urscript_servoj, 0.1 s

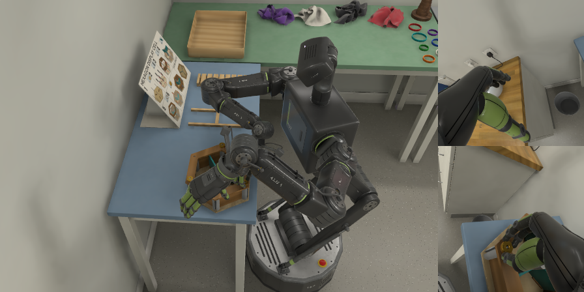R joints 89 11 -90 129 52 -90 90, 321 75 964, 0 1 -100, 88 47 0, 15, tips 14 31 124, 26 62 126, 4 60 124, -10 43 56, -22 42 51. L joints 125 50 -81 73 87 -97 23, 523 341 1287, -1 0 -100, -100 0 1, 96, tips 15 12 123, 21 -106 124, 4 -106 125, -13 -107 122, -28 -104 102. Torso joints 405. Base. Camera 621 955 2207, -15 -65 -75, -97 26 -3
servoj([1.5451, 0.1844, -1.5675, 2.2489, 0.8989, -1.5785, 1.5671]) # right
rq_move(214) # right
set_thumb([0.014, 0.031, 0.124]) # right
set_index([0.026, 0.062, 0.126]) # right
set_middle([0.004, 0.060, 0.124]) # right
set_ring([-0.010, 0.043, 0.056]) # right
set_little([-0.022, 0.042, 0.051]) # right
servoj([2.1792, 0.8680, -1.4100, 1.2733, 1.5110, -1.7014, 0.3976]) # left
rq_move(0) # left
set_thumb([0.015, 0.012, 0.123]) # left
set_index([0.021, -0.106, 0.124]) # left
set_middle([0.004, -0.106, 0.125]) # left
set_ring([-0.013, -0.107, 0.122]) # left
set_little([-0.028, -0.104, 0.102]) # left
set_torso([0.405])
set_base([0.000, 0.000, 0.0000])

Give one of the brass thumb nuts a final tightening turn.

servoj([1.5450, 0.1725, -1.5673, 2.2436, 0.8992, -1.5950, 1.5873]) # right
rq_move(253) # right
set_thumb([0.024, 0.063, 0.111]) # right
set_index([0.021, 0.045, 0.119]) # right
set_middle([0.005, 0.048, 0.118]) # right
set_ring([-0.011, 0.043, 0.055]) # right
set_little([-0.021, 0.041, 0.052]) # right
servoj([2.1788, 0.8692, -1.4099, 1.2728, 1.5111, -1.7009, 0.3963]) # left
